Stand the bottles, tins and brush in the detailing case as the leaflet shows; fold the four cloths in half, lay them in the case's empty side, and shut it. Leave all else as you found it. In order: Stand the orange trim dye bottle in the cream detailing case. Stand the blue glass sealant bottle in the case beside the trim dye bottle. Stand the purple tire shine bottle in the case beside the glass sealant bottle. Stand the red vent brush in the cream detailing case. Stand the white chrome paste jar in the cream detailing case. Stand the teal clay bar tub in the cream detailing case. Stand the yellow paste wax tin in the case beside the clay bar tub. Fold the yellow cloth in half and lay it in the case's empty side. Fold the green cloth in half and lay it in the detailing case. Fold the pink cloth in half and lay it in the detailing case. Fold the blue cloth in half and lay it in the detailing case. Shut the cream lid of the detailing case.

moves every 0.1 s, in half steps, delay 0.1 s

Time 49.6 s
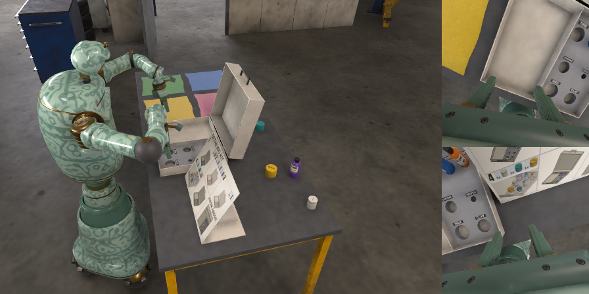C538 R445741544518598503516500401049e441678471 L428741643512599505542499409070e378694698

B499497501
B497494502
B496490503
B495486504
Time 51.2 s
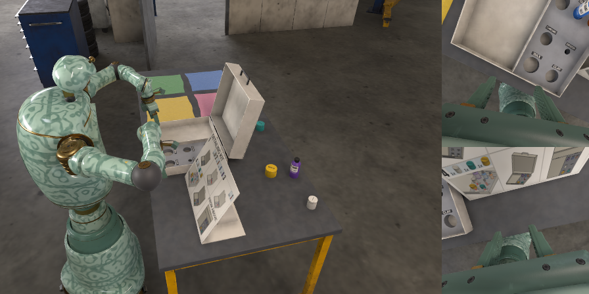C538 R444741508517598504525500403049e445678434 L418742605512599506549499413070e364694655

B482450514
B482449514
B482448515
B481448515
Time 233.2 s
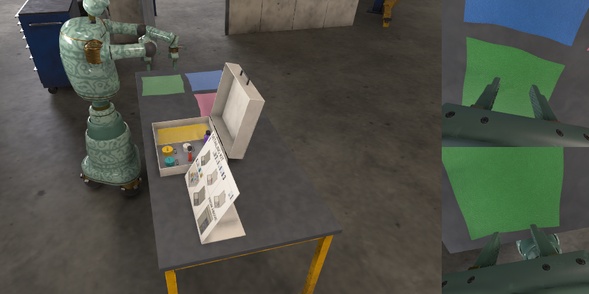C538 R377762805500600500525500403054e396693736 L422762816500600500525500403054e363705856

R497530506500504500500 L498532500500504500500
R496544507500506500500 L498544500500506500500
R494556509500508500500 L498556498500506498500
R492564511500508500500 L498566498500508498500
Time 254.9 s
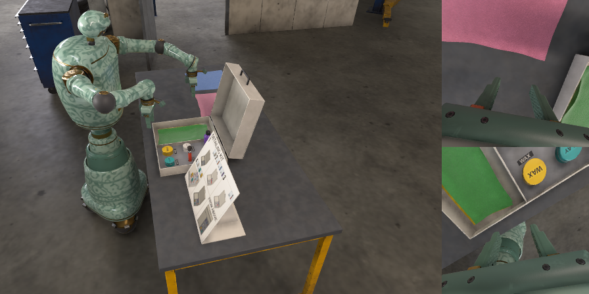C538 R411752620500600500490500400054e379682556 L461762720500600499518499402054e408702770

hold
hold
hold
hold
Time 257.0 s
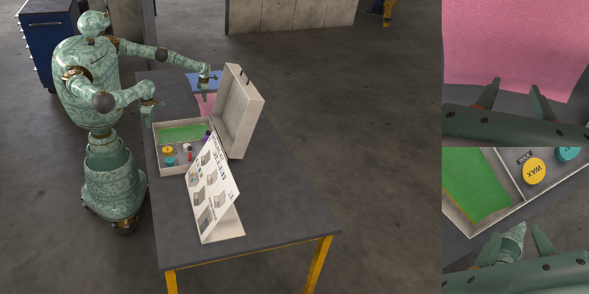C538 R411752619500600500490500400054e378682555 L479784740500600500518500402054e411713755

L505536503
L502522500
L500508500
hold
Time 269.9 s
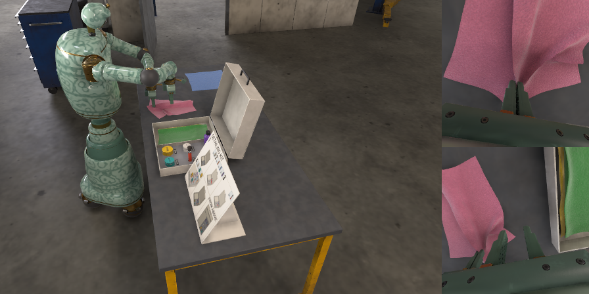C538 R433763698500600500524500403028e416688631 L394787724500600500519500402002e373726793

R563542565500500498493
R563542565500500498492
R559544563
R556548558
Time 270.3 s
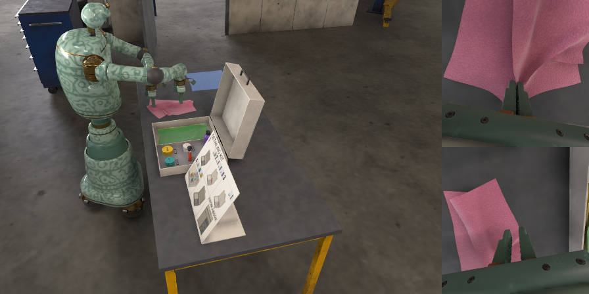C538 R446772712499600500524500403014e418695649 L394787724500600500519500402002e373726793

R549558552
R540564545
R528562532
R517554520
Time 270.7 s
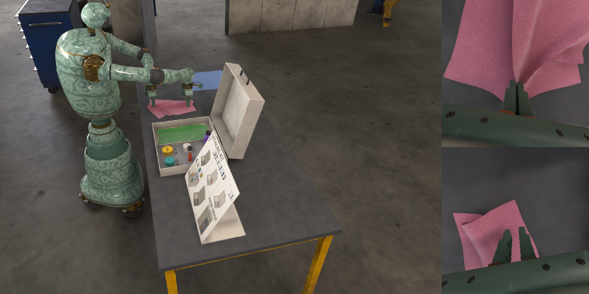C538 R454783721499600500524500403014e416702663 L394787724500600500519500402002e373726793

R509538508
R504522503
R502510500
hold
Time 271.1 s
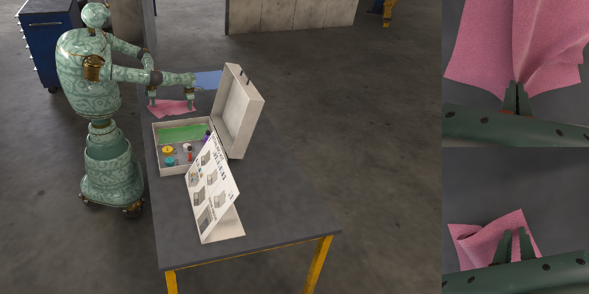C538 R455790722500600500524500403014e412709671 L394787724500600500519500402002e373726793

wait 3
R498500500
R498502500
R500504500
R500504500500500500497
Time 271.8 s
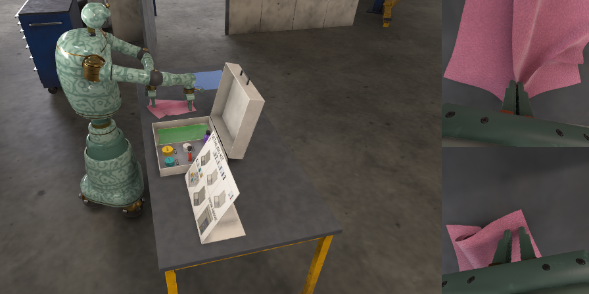C538 R455791722500600500524500403014e412709671 L394787724500600500519500402002e373726793

hold
R498504498
R497504493500502500500
R495504485500506500500
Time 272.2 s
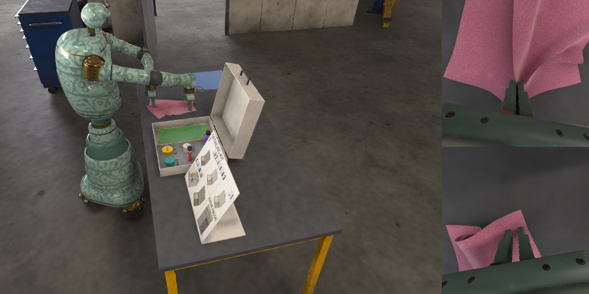C538 R455791722500600500524500403011e412709670 L394787725500600500519500402002e373726793

R493502472500510500500
R491504462500514500503
R490504455500516502503
R489504453500518502500
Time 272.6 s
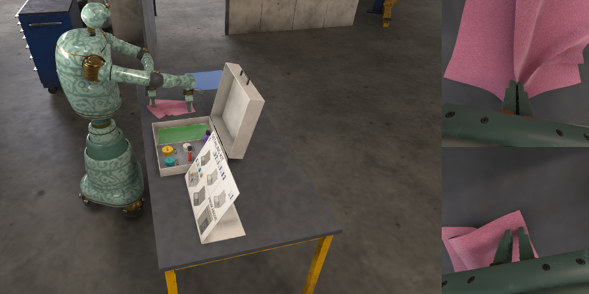C538 R454791716501600500515500401014e415708661 L394787724500600500519500402002e373726793

R487504451500518502497
R485504450500518500500
R483504450500518500500
R483504452498520502503
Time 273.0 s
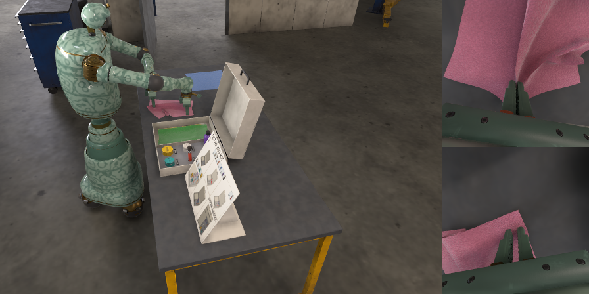C538 R452791707501600501503501400010e416707650 L394787724500600500519500402002e373726793

R481504453498520502500
R478504455500518502500
R478504455500518502500
R476504457498518502500
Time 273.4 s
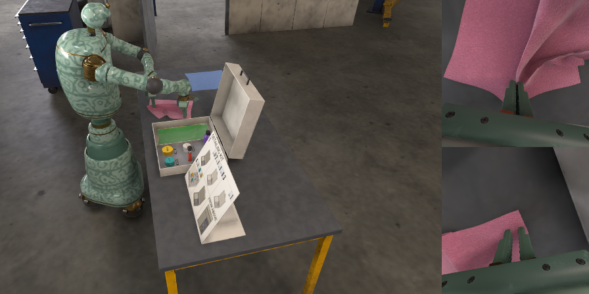C538 R448791698501600501489501401013e416705640 L394787724500600500519500402002e373726793

R474504456498518502500
R475504460500518502500
R477504463500516502500
R481504472500512500500
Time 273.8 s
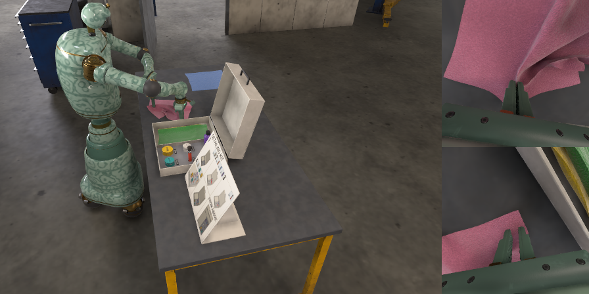C538 R444791690500600501477501403013e414705631 L394787724500600500519500402002e373726793

R486504479498508500500
R490504488498506502500
hold
R497504495
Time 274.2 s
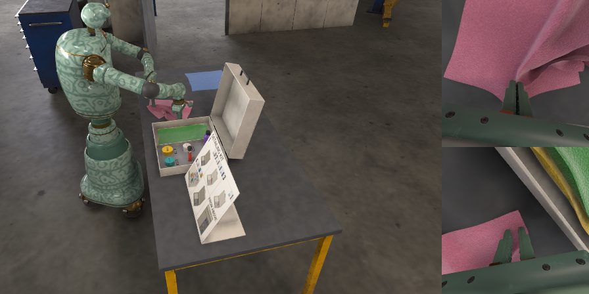C538 R442791688501600500473500404013e414705628 L394787724500600500519500402002e373726793

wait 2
R497504495
R496504491
R495504485
R494504478500500502500
R494504476
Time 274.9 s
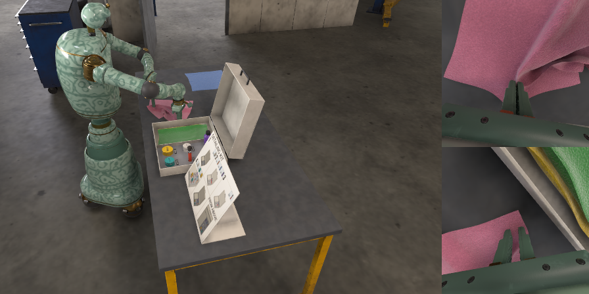C538 R442791687500600500473500404013e413704627 L394787724500600500519500402002e373726793

R496504481
R496504487
R498504491
hold
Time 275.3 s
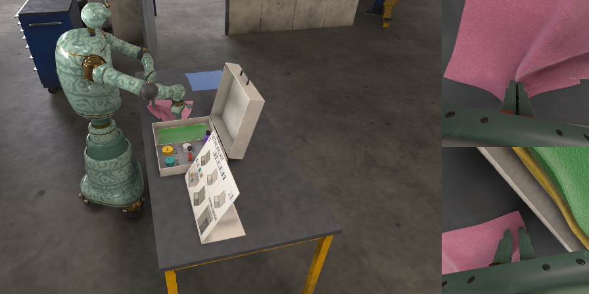C538 R441791684500600501473500404013e412704624 L394787724500600500519500402002e373726793

hold
R499496496
R498486498
R498466508498498500500
R498450522498496500516
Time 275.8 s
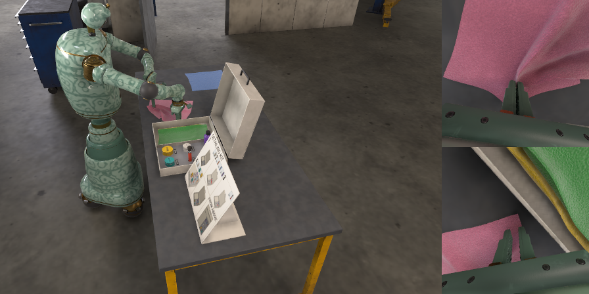C538 R441790683500600500473500404013e413703624 L394787724500600500519500402002e373726793

R497446544500494500500
R498452563500492500515
R496468581500490500500
R498484591500488500510
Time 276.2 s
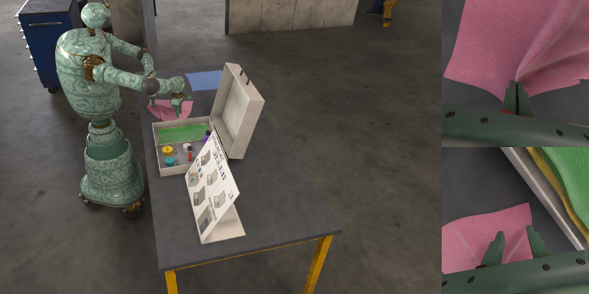C538 R441779693500600500478500403040e416698633 L394787724500600500519500402002e373726793

R500496594500488500500
R499502589500490500504
R499504569500494500500
R497504544500496500500
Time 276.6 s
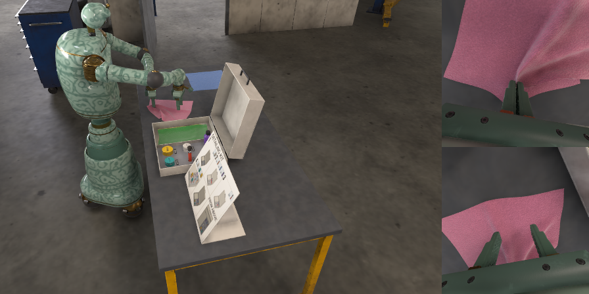C538 R440778713499600499485499401054e417699650 L394787724500600500519500402002e373726793

R498502520
hold
hold
R502510500
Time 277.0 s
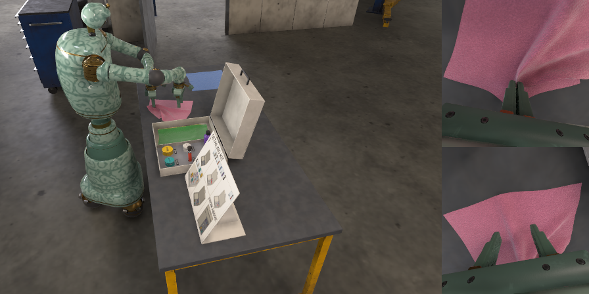C538 R440779717499600499486499401054e417699653 L394787724500600500519500402002e373726793

R502524500502500498500
R504540501
R506548501
R506542501
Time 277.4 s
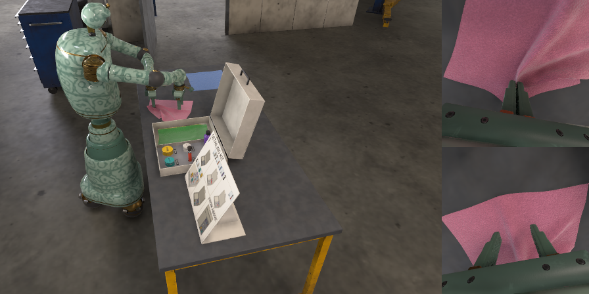C538 R441784717500600500486500401054e417702653 L394787724500600500519500402002e373726793

R504530501500502498500
R502516500
hold
hold
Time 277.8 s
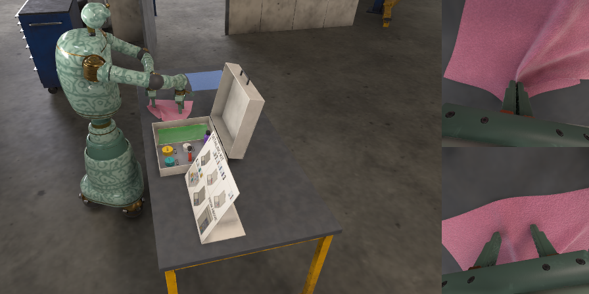C538 R442791717500600500485500401054e416707655 L394787724500600500519500402002e373726793

hold
hold
hold
R500496500
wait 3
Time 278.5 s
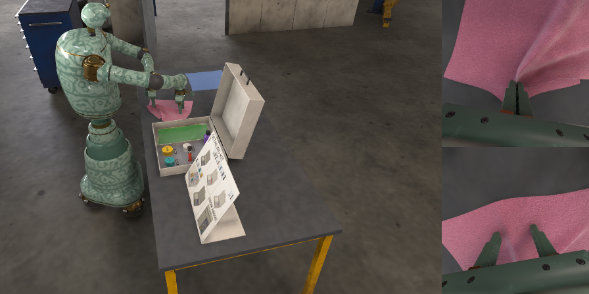C538 R442790717501600500486500401054e416707655 L394787724500600500519500402002e373726793

R498502500
R498504500
R500504500
R500504500
R500506500
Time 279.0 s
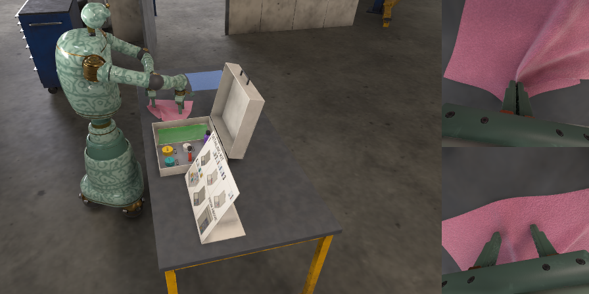C538 R442791717501600500486500401054e416707655 L394787724500600500519500402002e373726793

hold
R500504500500500500492
hold
hold
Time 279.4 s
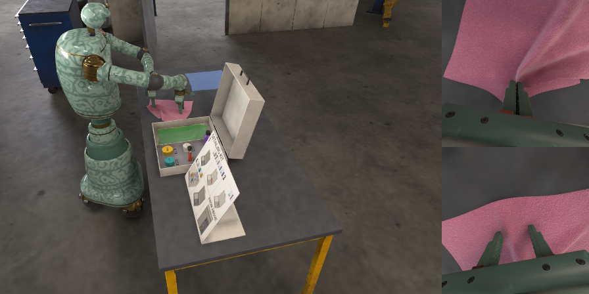C538 R442791717501600500486500401047e415707656 L394787724500600500519500402002e373726793

hold
R500504500500500500493
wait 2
R498506500
R498506500500500500494
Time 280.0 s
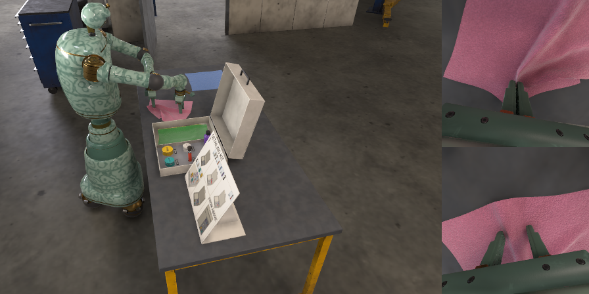C538 R442791717501600500486500401040e415707656 L394787724500600500519500402002e373726793

hold
R500504498
hold
R500504498500500500493
hold
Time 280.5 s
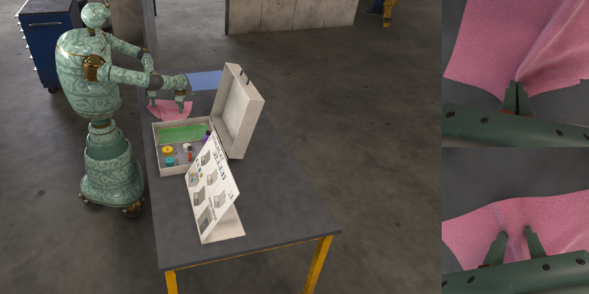C538 R442791717501600500486500401035e415707656 L394787724500600500519500402002e373726793

R498506500
hold
R498504500500500500494
hold
hold
